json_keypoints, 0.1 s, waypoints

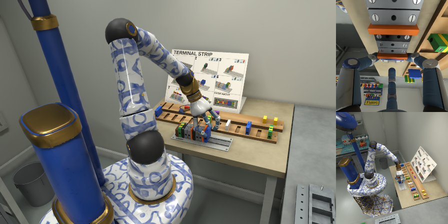R 420 38 63, 13 -41 -90, 98 -11 19, 47, tips 0 -37 147, 31 21 147, -16 9 142. Base. Camera -259 -495 675, 56 65 -51, 72 -68 -9
{"arm": {"points": [404.3, 87.2, 170.9, 387.7, 41.5, 56.2, 452.9, 34.3, 69.1], "thumb": [0.0, -37.4, 146.7], "index": [31.5, 21.2, 146.8], "middle": [-16.4, 9.4, 141.9]}, "base": [0.0, 0.0, 0.000]}

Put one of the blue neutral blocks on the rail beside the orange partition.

{"arm": {"points": [404.2, 83.0, 176.7, 378.4, 41.7, 59.0, 462.2, 34.1, 74.3], "thumb": [0.0, -45.2, 146.7], "index": [38.1, 23.2, 146.8], "middle": [-33.2, 18.8, 145.9]}, "base": [0.1, -0.1, 0.000]}
